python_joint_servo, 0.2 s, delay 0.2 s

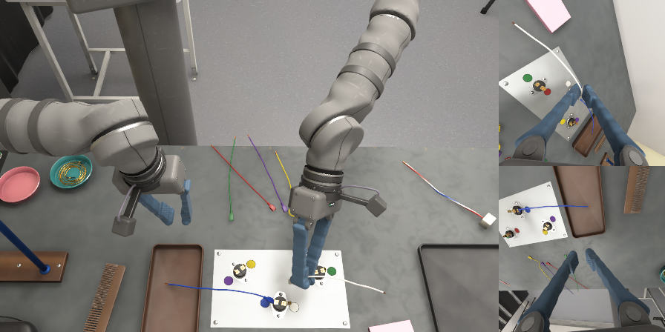R joints 73 24 -74 89 114 -109 -63, 560 -48 117, 0 17 -99, -36 -92 -16, 16. L joints 79 37 -96 84 73 -44 -75, 728 129 92, 59 -34 -74, 34 -72 60, 3. Camera 950 -39 805, -54 17 -82, 30 95 0
right.servo_j([1.277, 0.425, -1.294, 1.549, 1.989, -1.901, -1.094])
right.gripper.move(0.016)
left.servo_j([1.385, 0.644, -1.677, 1.474, 1.271, -0.765, -1.301])
left.gripper.move(0.003)

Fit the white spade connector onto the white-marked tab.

right.servo_j([1.277, 0.425, -1.293, 1.549, 1.990, -1.901, -1.095])
left.servo_j([1.342, 0.562, -1.679, 1.228, 1.554, -0.674, -1.770])
left.gripper.move(0.000)
